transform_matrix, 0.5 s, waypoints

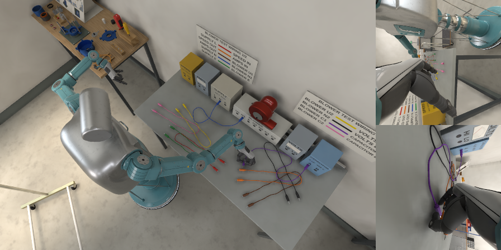R 484 -545 0, -53 -21 -82, 36 -93 0, 12, tips 17 28 106, 17 67 107, 6 43 74. L 380 424 144, 58 -28 -77, 42 91 0, 72, tips 15 12 123, 15 -105 124, 6 -44 74. Base. Camera 103 -635 1358, 23 35 -91, 69 -72 -11
right matrix: 0.766 0.359 -0.533 0.484 0.294 -0.933 -0.207 -0.545 -0.572 0.002 -0.820 0.000; gripper: 0.012; thumb: 0.017 0.028 0.106; index: 0.017 0.067 0.107; middle: 0.006 0.043 0.074
left matrix: -0.694 0.425 0.581 0.380 0.324 0.905 -0.275 0.424 -0.643 -0.003 -0.766 0.144; gripper: 0.072; thumb: 0.015 0.012 0.123; index: 0.015 -0.105 0.124; middle: 0.006 -0.044 0.074
base: 0.000 0.000 0.000

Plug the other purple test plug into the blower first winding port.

right matrix: 0.765 0.359 -0.534 0.483 0.294 -0.933 -0.205 -0.545 -0.573 0.000 -0.820 -0.002; gripper: 0.004; thumb: 0.018 0.033 0.106; index: 0.018 0.059 0.107
left matrix: -0.694 0.425 0.581 0.380 0.324 0.905 -0.275 0.424 -0.643 -0.003 -0.766 0.145; index: 0.016 -0.106 0.124
